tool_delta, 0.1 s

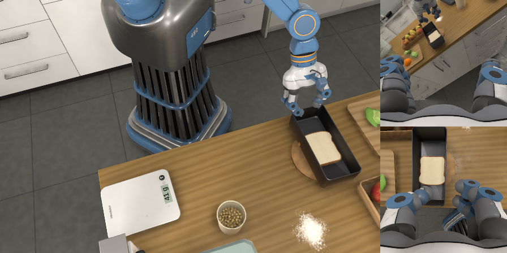R 261 722 502, 18 87 -45, -97 7 -24, 31, tips 0 -27 115, 16 26 117, -15 26 117. L 205 645 868, 7 45 -89, -92 38 13, 115, tips 0 72 116, 15 -71 117, -15 -71 117. Camera 900, -5 85 52, 100 6 0

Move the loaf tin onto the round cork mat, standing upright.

done
